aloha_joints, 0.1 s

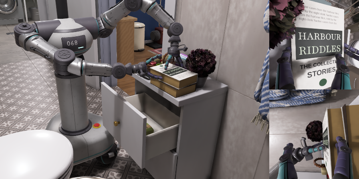R joints 69 -19 95 44 57 -10 10, 415 258 376, 41 91 6, 5 4 -100, 83, tips 0 -50 96, 8 49 97, -8 49 97. L joints 136 19 -31 83 45 -49 30, 396 355 344, 37 -24 -90, 2 -96 26, 83, tips 0 50 96, 8 -49 97, -8 -49 97. Torso joints 28. Camera 1201 -355 750, -76 48 -44, 52 85 1
[2.375, 0.330, -0.535, 1.457, 0.792, -0.853, 0.522, 1.00, 0.000, 0.050, 0.096, 0.008, -0.049, 0.097, -0.008, -0.049, 0.097, 1.209, -0.327, 1.650, 0.777, 0.989, -0.172, 0.169, 1.00, 0.000, -0.050, 0.096, 0.008, 0.049, 0.097, -0.008, 0.049, 0.097, 0.028]

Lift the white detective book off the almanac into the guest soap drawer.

[2.377, 0.327, -0.534, 1.458, 0.793, -0.853, 0.524, 1.00, 0.000, 0.050, 0.096, 0.008, -0.050, 0.097, -0.008, -0.049, 0.097, 1.209, -0.326, 1.651, 0.778, 0.988, -0.171, 0.168, 1.00, 0.000, -0.050, 0.096, 0.008, 0.049, 0.097, -0.008, 0.049, 0.097, 0.028]
